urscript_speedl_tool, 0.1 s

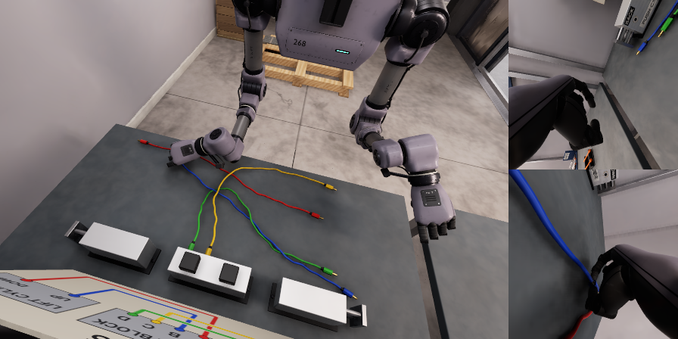R -231 689 553, -46 74 48, -81 -15 -56, 2, tips 15 33 108, 22 57 109, 5 44 68, -11 40 60, -27 38 55. L 506 537 230, 54 79 -30, 32 14 94, 11, tips 16 -28 109, 23 -65 109, 5 -43 74, -11 -40 66, -27 -38 60. Base. Camera 700, 7 79 60, 100 -9 0

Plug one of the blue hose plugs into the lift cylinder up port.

speedl(in_tool([-0.053, 0.044, -0.117, -0.26, 0.06, -0.30]), a=5) # right
rq_move(255) # right
set_thumb([0.001, 0.009, 0.000]) # right
set_index([0.005, -0.010, 0.001]) # right
set_middle([0.000, 0.000, 0.000]) # right
set_ring([0.000, 0.000, 0.000]) # right
set_little([0.000, 0.000, 0.000]) # right
speedl(in_tool([0.000, 0.000, 0.000, 0.00, 0.00, 0.00]), a=5) # left
rq_move(225) # left
set_thumb([0.000, 0.000, 0.000]) # left
set_index([0.000, 0.000, 0.000]) # left
set_middle([0.000, 0.000, 0.000]) # left
set_ring([0.000, 0.000, 0.000]) # left
set_little([0.000, 0.000, 0.000]) # left
set_base([0.000, 0.000, 0.00])
